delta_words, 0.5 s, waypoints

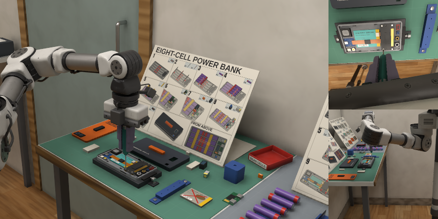R -86 515 994, 0 100 0, 84 0 -54, 14. Base. Camera 1466, 1 38 92, 100 -3 0

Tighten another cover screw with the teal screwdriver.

R near 1 cw 65 close 14 B500500500
